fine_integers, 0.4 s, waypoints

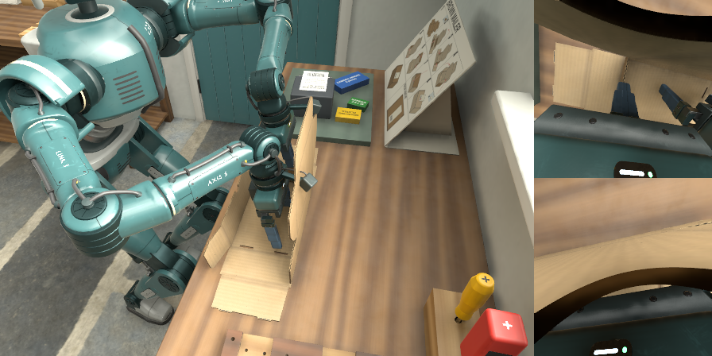R 511 -152 781, 19 2 -98, 13 -99 0, 110. L 484 -3 822, 25 4 -97, 13 -99 0, 0. Base. Camera 688 -669 1430, -27 67 -69, 94 34 -4
51056,-15151,78108,-31124,-2014,-2963,10960,48370,-276,82205,-30904,-1976,-3883,0,0,0,0

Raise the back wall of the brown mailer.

47973,-18391,84108,-30722,-1952,-1022,6320,48490,-20,81005,-30930,-1960,-3589,0,-2,11,0
